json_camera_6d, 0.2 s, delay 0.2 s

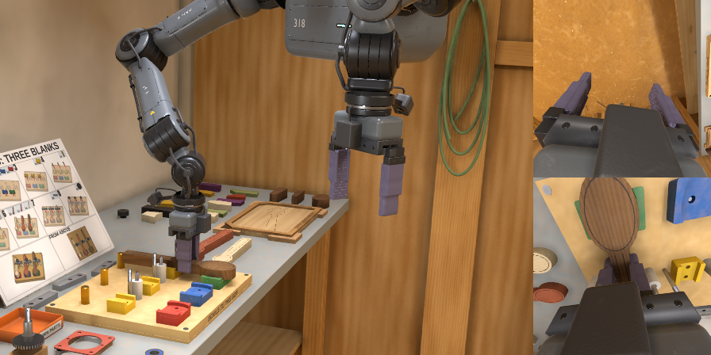R -168 186 1641, -3 98 21, -32 19 -93, 25. L 138 30 1106, -4 98 21, -59 -20 78, 94. Base. Camera 1456, 4 -98 -22
{"right": {"position": [-0.168, 0.186, 1.641], "rotation": [0.946, 0.100, -0.308, -0.323, 0.191, -0.927], "gripper": 0.025}, "left": {"position": [0.138, 0.030, 1.106], "rotation": [-0.808, 0.096, -0.582, -0.589, -0.196, 0.784], "gripper": 0.094}, "base": [0.000, 0.000, 0.000]}

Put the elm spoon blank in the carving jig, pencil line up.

{"right": {"position": [-0.168, 0.186, 1.641], "rotation": [0.946, 0.101, -0.308, -0.323, 0.190, -0.927], "gripper": 0.041}, "left": {"position": [0.138, 0.030, 1.106], "rotation": [-0.808, 0.096, -0.582, -0.589, -0.196, 0.784], "gripper": 0.094}, "base": [0.000, 0.000, 0.000]}
